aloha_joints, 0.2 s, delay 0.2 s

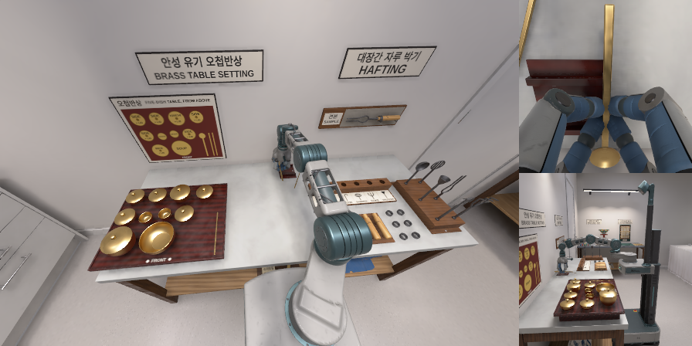R joints 31 -36 70 41 1 66 -40, 754 -39 45, 5 0 -100, 71 70 4, 9, tips 0 -13 156, 15 0 156, 0 15 157, -14 0 156. Torso joints 589. Base. Camera 21 155 782, 69 -6 -72, -9 -100 0
[0.536, -0.622, 1.219, 0.722, 0.010, 1.147, -0.703, 0.05, 0.000, -0.013, 0.156, 0.015, 0.000, 0.156, 0.000, 0.015, 0.157, -0.014, 0.000, 0.156, 0.589, 0.000, 0.000, 0.000]

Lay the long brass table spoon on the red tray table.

[0.734, -1.022, 1.000, 1.016, 0.029, 1.080, -0.518, 0.00, 0.000, 0.007, 0.143, -0.017, 0.000, 0.134, 0.000, -0.019, 0.132, 0.018, 0.000, 0.133, 0.589, 0.000, 0.000, 0.000]
